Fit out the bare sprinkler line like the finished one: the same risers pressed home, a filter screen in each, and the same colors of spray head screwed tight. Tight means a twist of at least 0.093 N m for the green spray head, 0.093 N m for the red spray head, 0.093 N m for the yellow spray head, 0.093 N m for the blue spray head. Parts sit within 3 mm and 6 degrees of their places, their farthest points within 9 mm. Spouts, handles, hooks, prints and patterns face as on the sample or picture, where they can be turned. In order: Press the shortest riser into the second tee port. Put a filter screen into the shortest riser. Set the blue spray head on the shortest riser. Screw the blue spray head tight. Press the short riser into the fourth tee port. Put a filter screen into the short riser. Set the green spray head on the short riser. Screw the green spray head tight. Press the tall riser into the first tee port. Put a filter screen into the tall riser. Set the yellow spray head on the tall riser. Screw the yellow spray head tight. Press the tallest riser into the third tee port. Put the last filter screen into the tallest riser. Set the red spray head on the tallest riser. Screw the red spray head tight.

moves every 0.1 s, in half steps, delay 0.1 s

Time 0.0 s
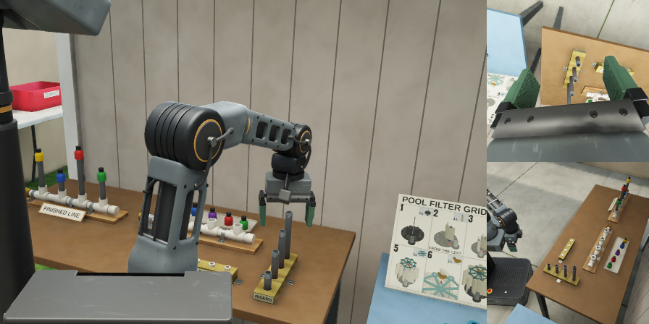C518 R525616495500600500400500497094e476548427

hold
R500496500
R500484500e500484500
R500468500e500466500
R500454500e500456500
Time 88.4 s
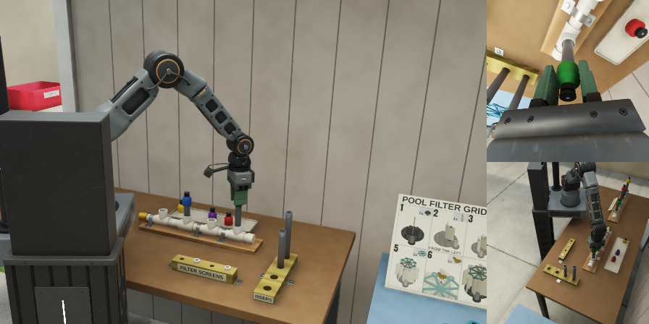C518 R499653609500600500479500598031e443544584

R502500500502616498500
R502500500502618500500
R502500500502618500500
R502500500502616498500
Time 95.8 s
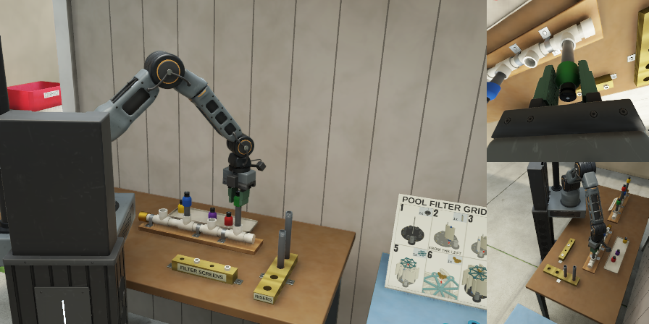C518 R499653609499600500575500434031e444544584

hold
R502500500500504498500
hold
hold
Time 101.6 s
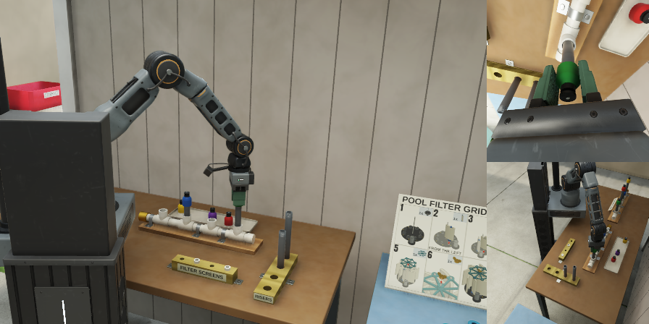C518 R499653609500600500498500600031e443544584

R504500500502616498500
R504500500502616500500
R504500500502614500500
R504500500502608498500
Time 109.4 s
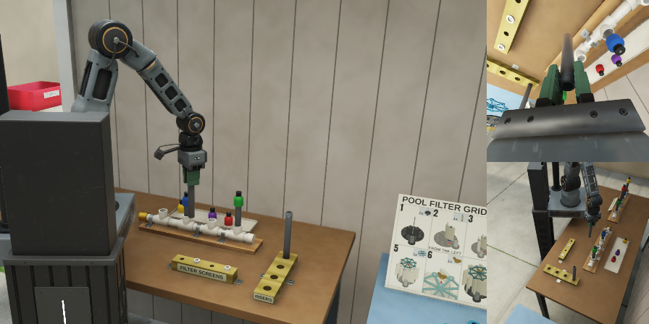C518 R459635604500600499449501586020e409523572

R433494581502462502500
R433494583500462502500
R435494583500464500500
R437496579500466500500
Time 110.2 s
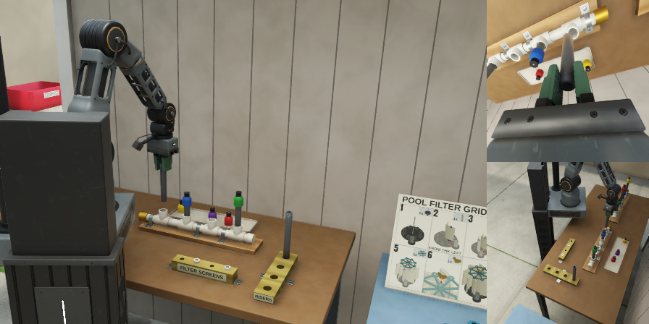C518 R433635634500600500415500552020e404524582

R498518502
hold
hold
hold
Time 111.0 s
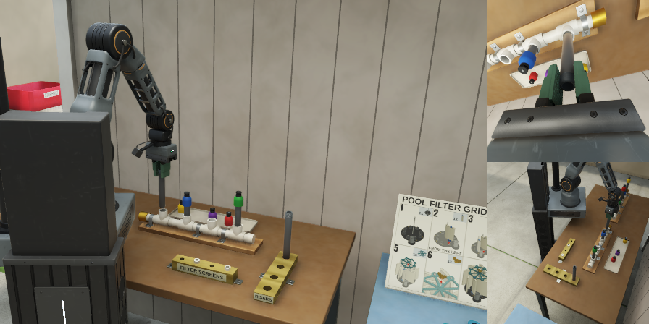C518 R432642635500600500414500551020e407527588

R500526500
R498526500
R500522500
R500516500
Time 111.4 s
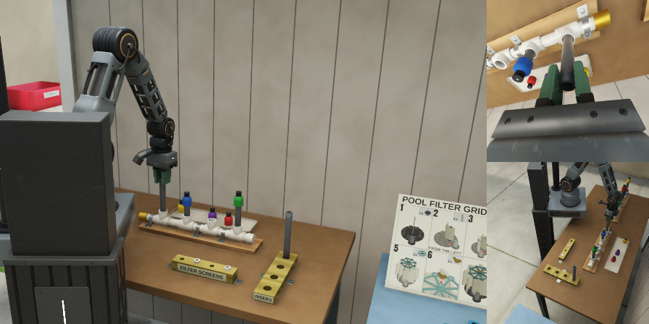C518 R432648636500600500414500551020e409529593

R500514500
R500520500
R500524500
R498530498
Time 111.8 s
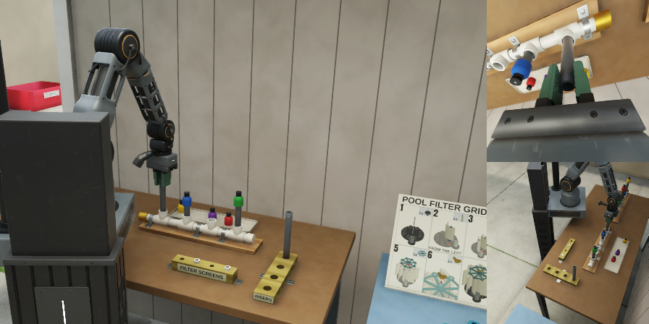C518 R432650636500600500414500551020e410530594

hold
hold
hold
hold
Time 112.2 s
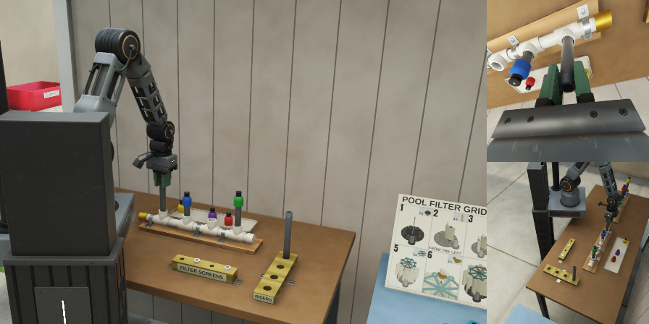C518 R432650636500600501413500550020e410530594

R500512498
R500502498498502502510
R498500498
hold
hold
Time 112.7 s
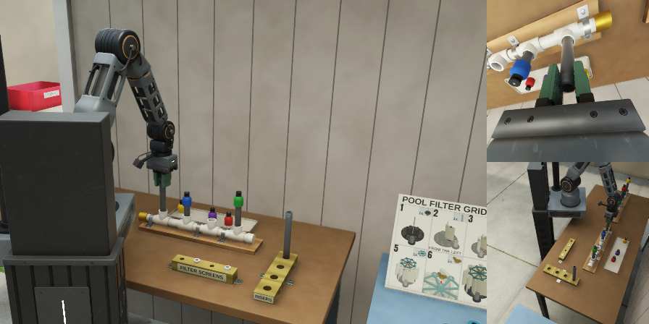C518 R432650636500600501413500550020e410530594

hold
hold
R502500500500500500500
hold
hold
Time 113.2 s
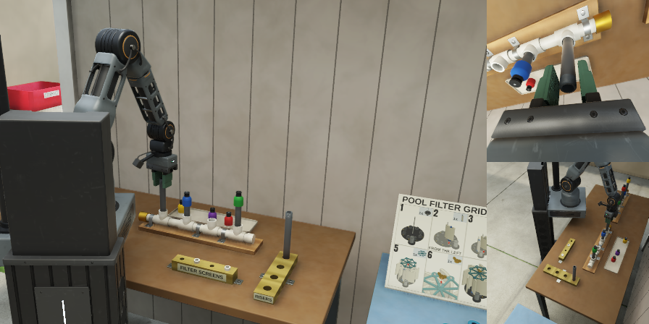C518 R432651636500600500414500551030e410530594

hold
R500472500500498500500
R500444500500494500500
R503422492500492500500
R510424479500490500500
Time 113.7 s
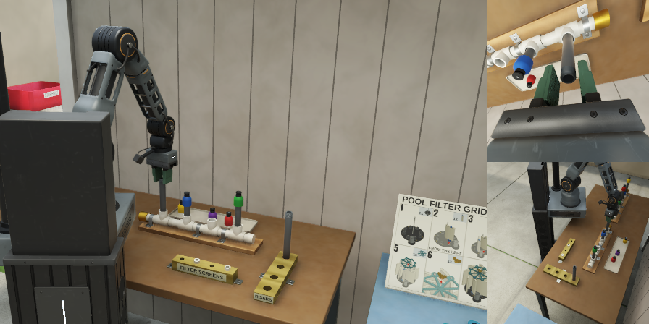C518 R432645636500600500413500549030e408527590

R526458452500486500500
R539502423500484500500
R546534411500482500500
R546548409498480500500
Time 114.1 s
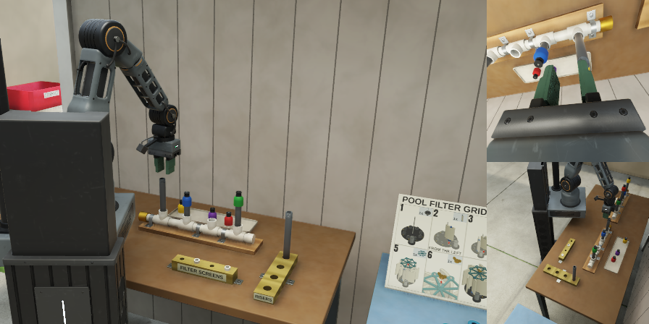C518 R437636626500600501409500541030e404523579

R544554411498480500500
R544554411498480498500
R544552409500480498500
R544552409500480498500
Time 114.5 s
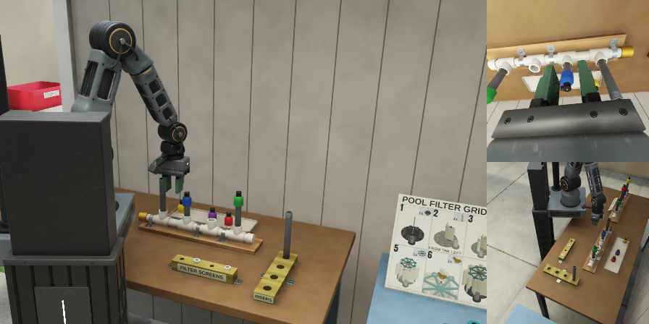C518 R447646608499600500404499527030e412525578

R546554411498480500500
R546554411498480500500
R546552411498480498500
R544552411498480498500
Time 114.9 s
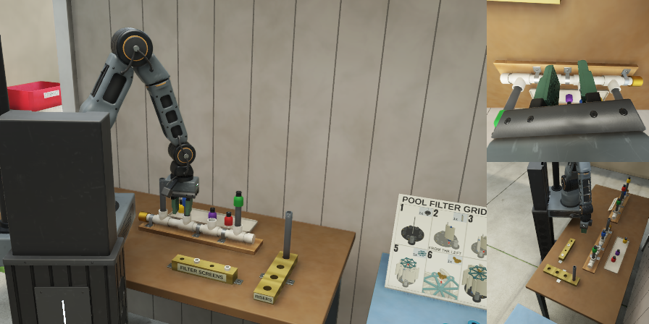C518 R456657589499600501401499513030e425529575

R543552413498480498500
R543552417498480500500
R534554433500486500500
R524554454500490500500
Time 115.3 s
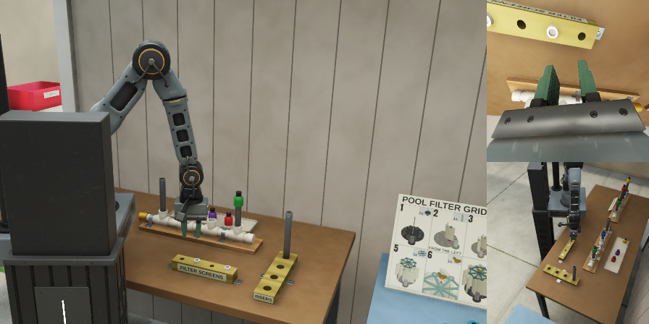C518 R465668571499600500400499499030e440537568

R512546475
R505534490498498498500
R502518498
R500508500
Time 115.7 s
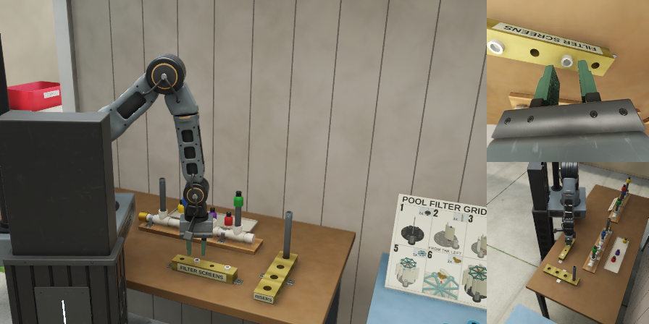C518 R469677564500600500400500494030e449544564

hold
hold
R500514500
R500528500
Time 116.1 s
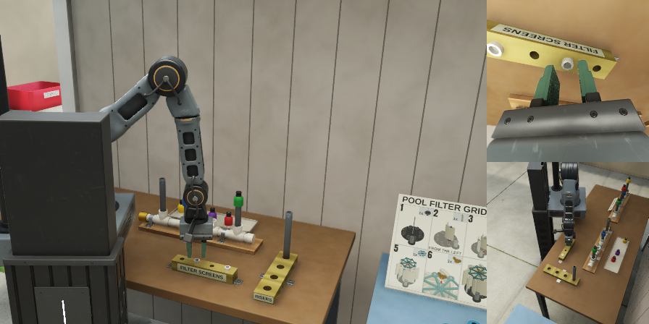C518 R469678564500600500400500494030e450545564

R500532500
R500526500
R500514500
hold
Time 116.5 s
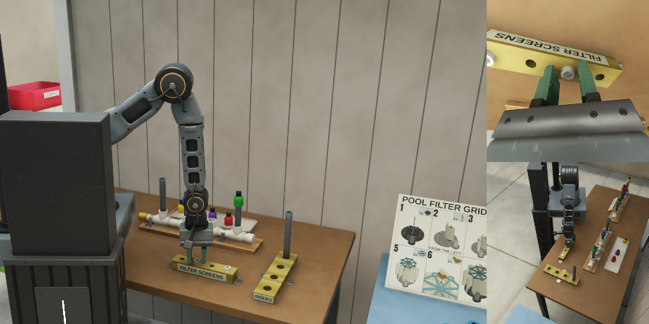C518 R469684564500600500400500494030e454550564

R502500500500500500485
hold
hold
hold
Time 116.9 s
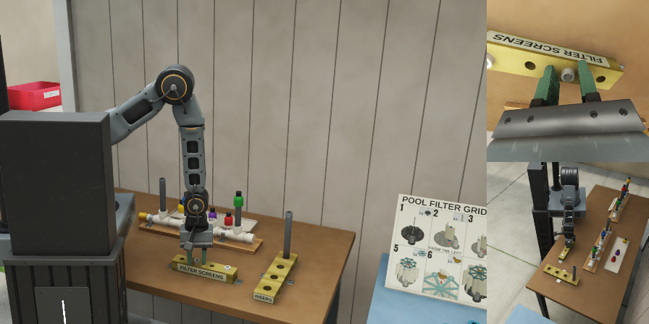C518 R469684564500600500400500494028e454551564

hold
hold
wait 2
R498474502
R498444502
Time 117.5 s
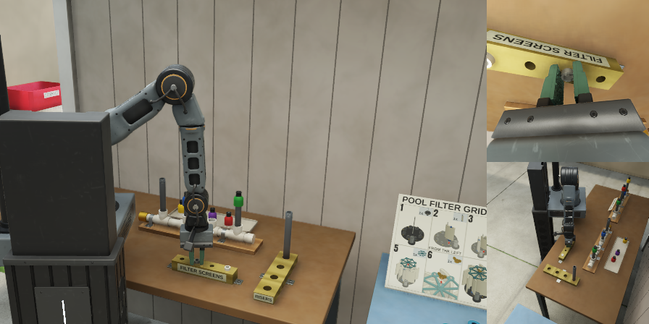C518 R469684564500600500400500494017e454551564

R500418502
R498406504
R490406521500496500500
R478412542500490500500
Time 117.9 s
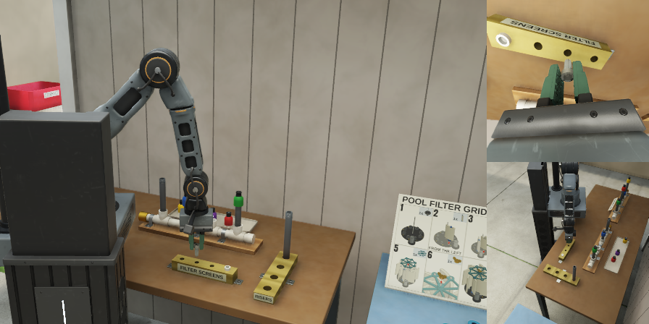C518 R469669565500600500400500494017e442538564

R467424563500484500500
R459434579500478502500
R457442587500476502500
R456444589500476500500
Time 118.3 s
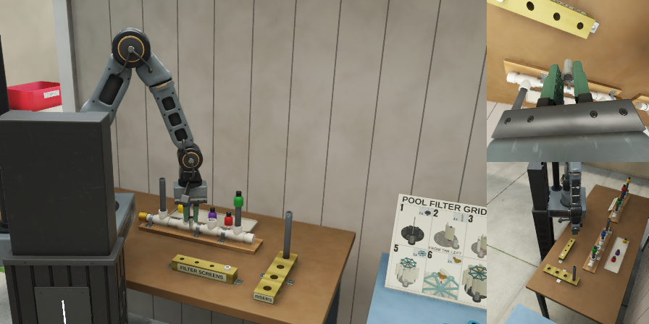C518 R462652577500600500401500483017e423527568

R454446591502478500500
R454450593502478502500
R454456595502476502500
R454460598502476502500
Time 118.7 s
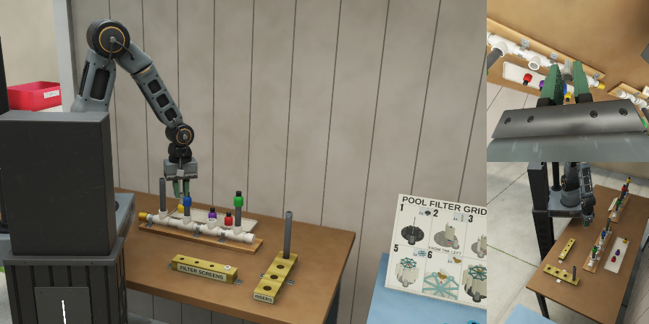C518 R453640596500600500405500468017e408523571

R452464598502476502500
R452468600500476500500
R452472600500478500500
R452478598502478502500
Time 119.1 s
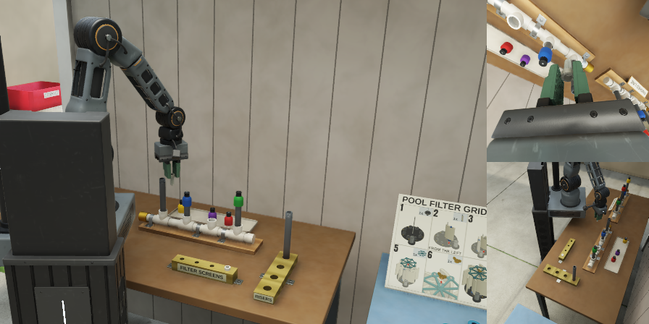C518 R443632616500600499412500452017e402522572

R459488587502482502500
R468498570502486500500
R480512543500492500500
R490522519
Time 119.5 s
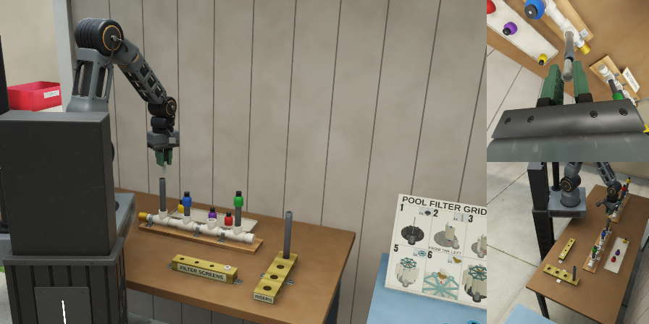C518 R434629634500600500419500441017e402523578

R498518506
hold
hold
hold
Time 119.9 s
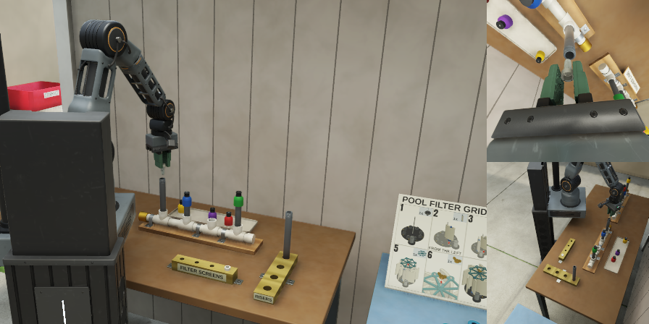C518 R433632636500600500420500440017e403524582

R500516500
R498534498
R498542498
R498538500
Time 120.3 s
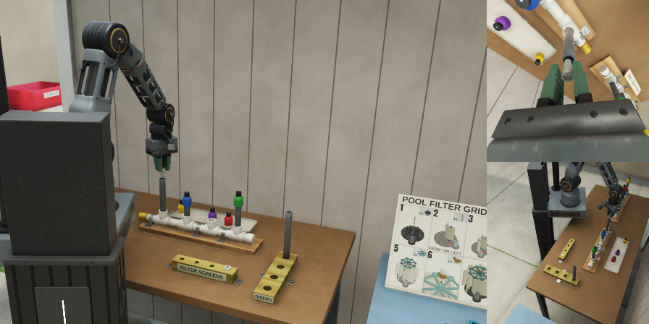C518 R432637636500600499420500440017e404525584

R500534500
R500530500502498500513
R500518500
R500506500500500500500
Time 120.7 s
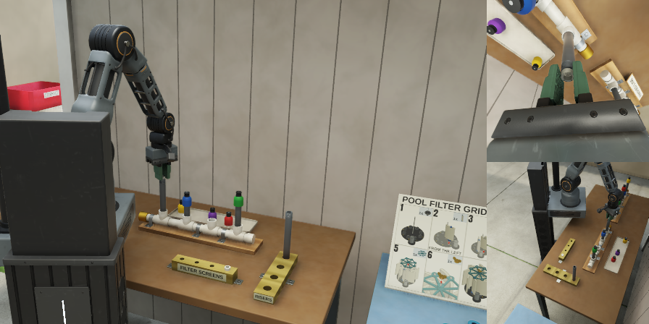C518 R432644636500600500421500439018e407527589

hold
hold
R500498500
hold
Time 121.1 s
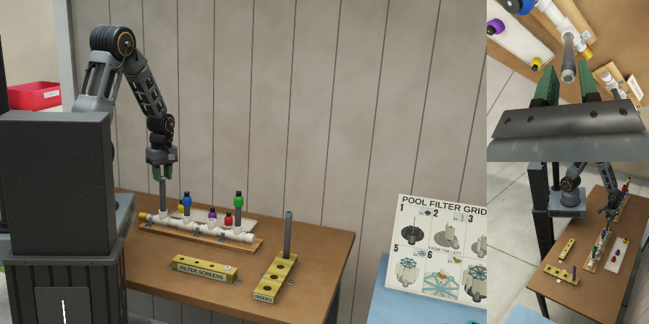C518 R432644636500600500421500439030e408527590

hold
R502472502500492500500
R503450508500482500516
R509458531500474500500
R518486554500468500500
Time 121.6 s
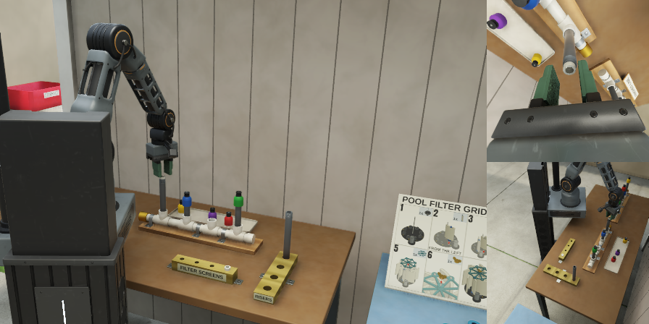C518 R433639637500600500424500435030e406526586

R522512568500462500500
R523528566500460500500
R521540562500462500500
R519548560500462500500
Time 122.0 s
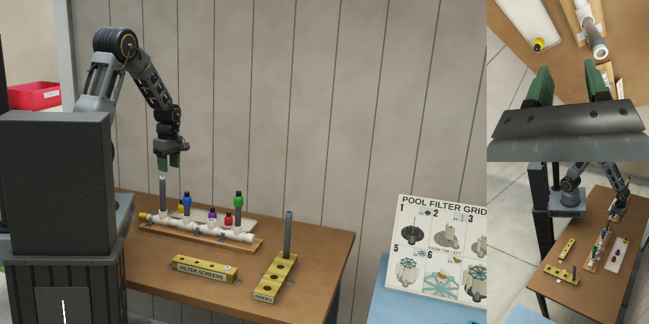C518 R437639649500600500444500417046e409530595

R517554558500460500500
R518558552502460500500
R516560548502462500500
R516560548500462500500
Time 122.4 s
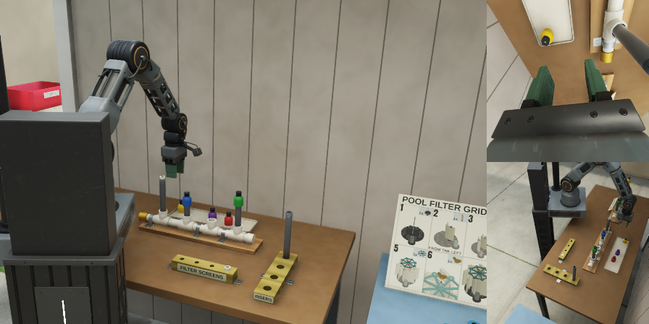C518 R440651661500600500470499405046e415540608

R514564543500460498500
R513566539502464498500
R510566529502476500500
R506564519
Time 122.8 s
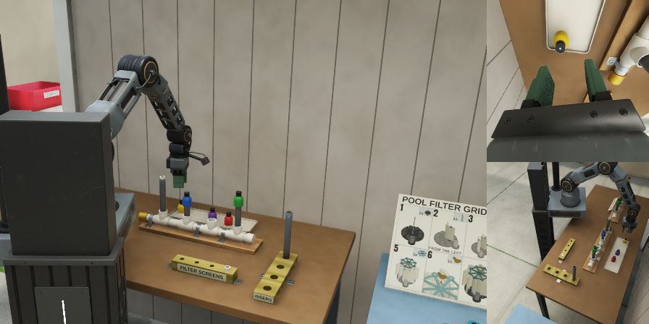C518 R444664670500600500497500400046e419552618

R503552508500498500500
R500536502
R498518500
hold
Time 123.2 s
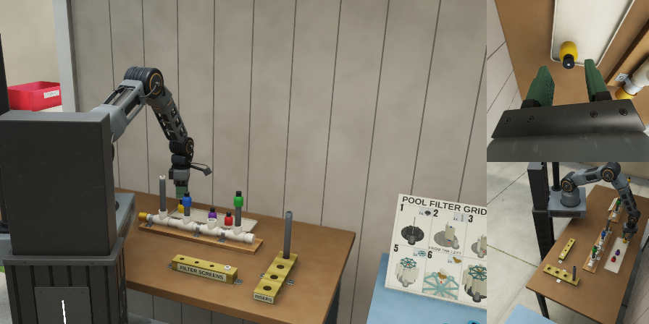C518 R444675673500600499502499400046e421560623

hold
hold
R500518500
R500536500
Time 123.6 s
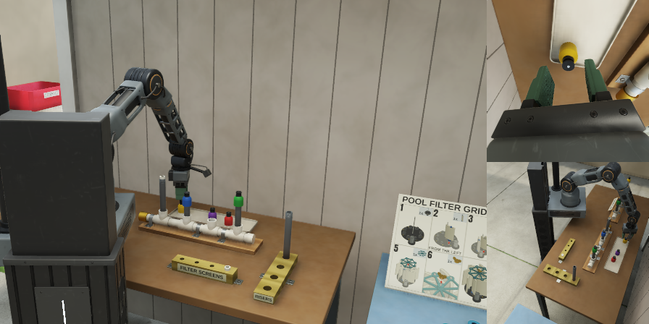C518 R444676673500600500501500400046e421561623

R500548498
R500548498
R500542498
R500532500
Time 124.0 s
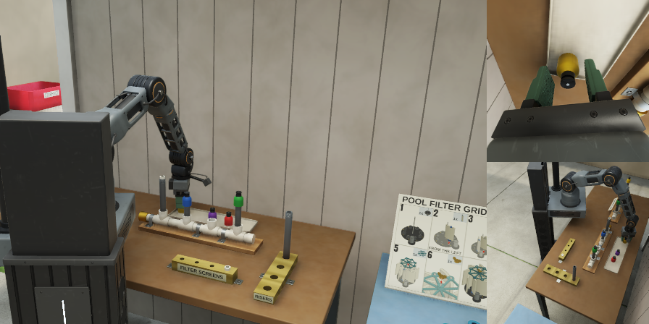C518 R444686672500600500501500400046e423567626

R500518500
hold
hold
R500500500500498500481
hold
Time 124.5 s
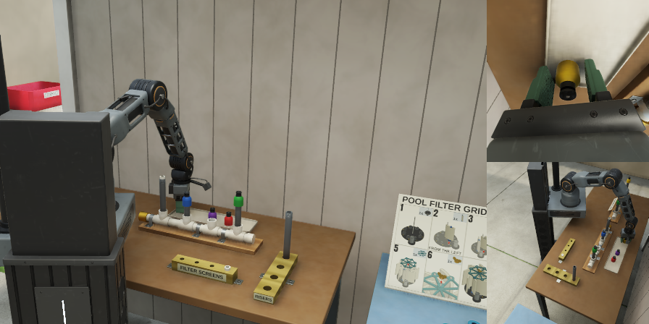C518 R444689672500600500501500400046e423570628

R500500500500500500500
hold
hold
hold
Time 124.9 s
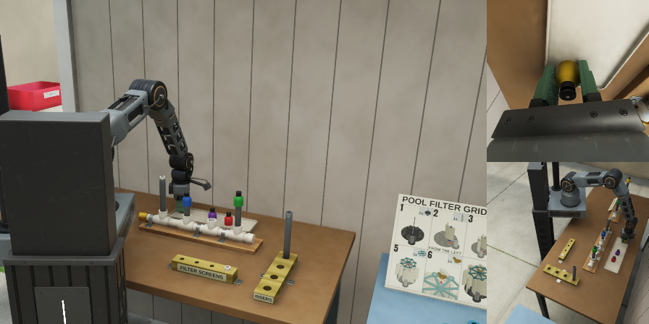C518 R444689672500600500502500400031e423570628

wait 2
R500474500
R500444500
R500418500
R500410496
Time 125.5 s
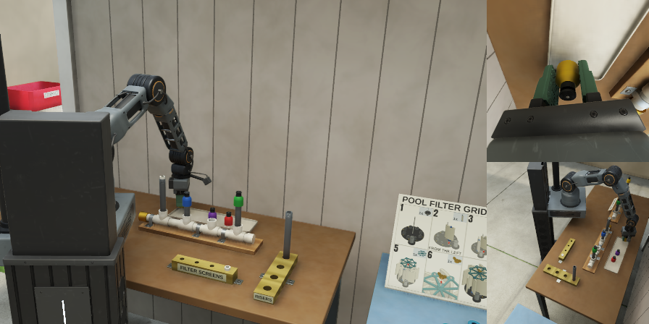C518 R444682672500600500502500400031e423566626

R497408490500496500500
R494414481500490500500
R490422473500480500500
R489430467500470500500
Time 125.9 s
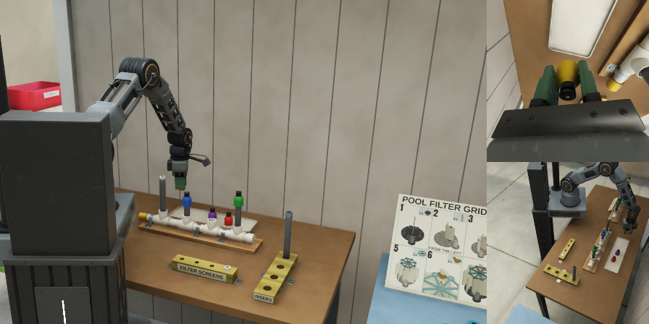C518 R443663670500600500507500400031e419552618

R487436459498462500500
R486438455498462500500
R484440452500462500500
R484442451500462500500
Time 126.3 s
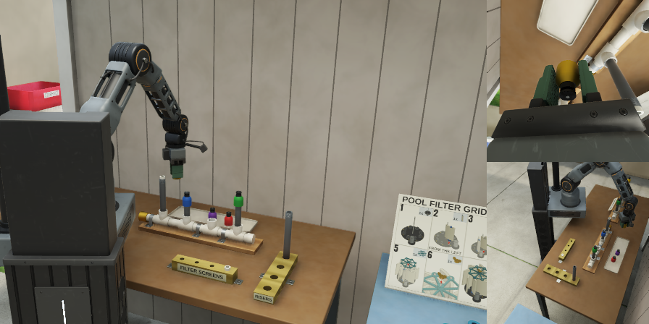C518 R441649661500600500533500405031e415540608

R482448446498462500500
R481454442498462500500
R479458438500462500500
R479464436500464500500
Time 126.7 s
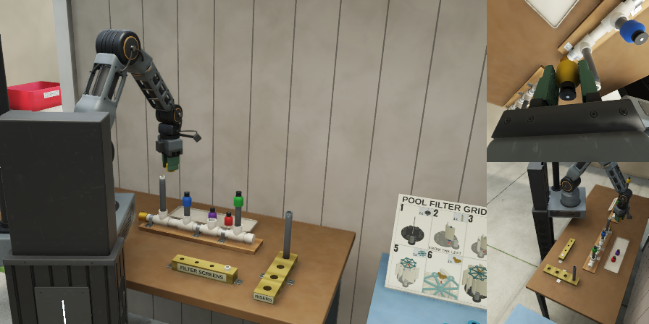C518 R437638649500600500558500418031e410531596

R479474438498466500500
R481486444498470500500
R489504463498482502500
R495518484
